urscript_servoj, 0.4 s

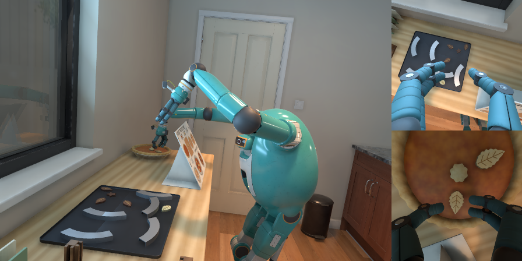R joints 79 67 -61 71 -99 84 -36, 588 -404 65, 11 -9 -99, -54 -84 1, 41, tips 0 -30 130, 12 28 131, -12 27 130. L joints 98 66 -44 96 -105 100 -41, 577 242 345, 54 2 -84, 1 -100 -1, 44, tips 0 31 146, 12 -30 146, -12 -30 146. Torso joints 465. Base. Camera 565 1330 496, -12 -98 -17, -99 10 10
servoj([1.3726, 1.1619, -1.0720, 1.2442, -1.7280, 1.4717, -0.6203]) # right
rq_move(172) # right
set_thumb([0.000, -0.030, 0.130]) # right
set_index([0.012, 0.028, 0.131]) # right
set_middle([-0.012, 0.027, 0.130]) # right
servoj([1.7051, 1.1522, -0.7675, 1.6805, -1.8243, 1.7373, -0.7215]) # left
rq_move(167) # left
set_thumb([0.000, 0.031, 0.146]) # left
set_index([0.012, -0.030, 0.146]) # left
set_middle([-0.012, -0.030, 0.146]) # left
set_torso([0.465])
set_base([0.000, 0.000, 0.0000])

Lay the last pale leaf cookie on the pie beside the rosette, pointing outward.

servoj([1.4559, 1.2672, -1.0213, 1.3952, -1.7192, 1.5253, -0.6722]) # right
rq_move(171) # right
set_thumb([0.000, -0.030, 0.129]) # right
set_index([0.012, 0.029, 0.131]) # right
set_middle([-0.012, 0.028, 0.130]) # right
servoj([1.7043, 1.1519, -0.7680, 1.6797, -1.8246, 1.7365, -0.7220]) # left
rq_move(166) # left
set_index([0.012, -0.030, 0.147]) # left
set_middle([-0.012, -0.030, 0.147]) # left
